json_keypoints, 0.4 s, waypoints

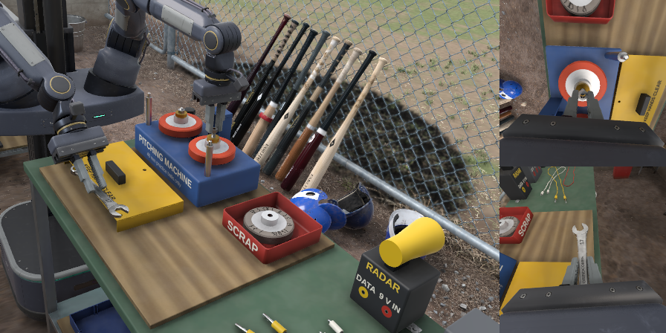R 675 -119 128, 74 11 -66, 14 -99 0, 17. L 614 203 183, 0 0 -100, 1 -100 0, 16. Base. Camera 1578 -410 736, -69 53 -50, 55 83 11
{"right": {"points": [585.7, -132.4, 207.1, 672.2, -101.1, 127.8, 677.5, -137.6, 127.8]}, "left": {"points": [613.7, 203.2, 303.1, 614.2, 184.8, 183.2, 614.0, 220.9, 183.1]}, "base": [0.0, 0.0, 0.000]}

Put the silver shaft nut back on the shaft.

{"right": {"points": [585.8, -132.5, 207.1, 673.6, -109.6, 127.9, 676.5, -129.5, 127.9]}, "left": {"points": [613.7, 203.3, 293.2, 615.1, 193.1, 173.3, 613.1, 213.0, 173.2]}}
